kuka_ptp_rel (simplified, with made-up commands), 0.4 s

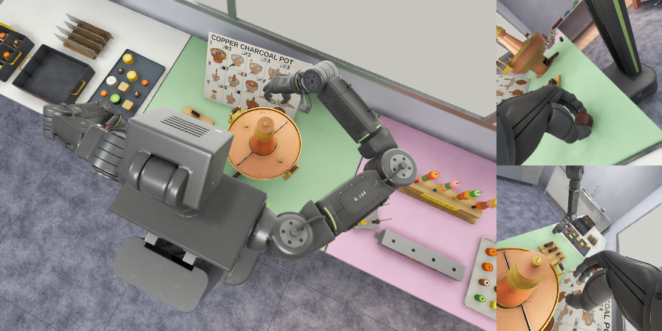R joints 78 37 -80 102 101 -61 -36, 468 -24 377, 3 3 -100, -9 100 3, 30, tips 13 18 105, 20 61 105, 6 60 105, -9 34 55, -18 33 50. L joints 6 68 -64 58 147 -54 -144, 221 479 21, 0 0 -100, -9 100 0, 20, tips 13 -23 104, 20 -55 106, 6 -55 105, -8 -34 53, -18 -33 48. Torso joints 903. Base. Camera 24 -140 1228, 24 12 -96, 43 -90 0

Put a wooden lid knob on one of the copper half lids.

R: PTP_REL {A1 0.11, A2 0.05, A3 0.08, A4 0.02, A5 0.13, A6 -0.12, A7 0.01}
R: GRIP(30.3)
L: PTP_REL {A1 -8.00, A2 12.71, A3 6.44, A4 21.96, A5 0.49, A6 8.79, A7 8.02}
L: GRIP(4.8)
L: SET_index({index_x 0.0, index_y 1.2, index_z -0.7})
L: SET_ring({ring_x 0.1, ring_y 0.1, ring_z -3.0})
L: SET_little({little_x -0.2, little_y 0.0, little_z -2.8})
SET_torso({t1 -1.3})
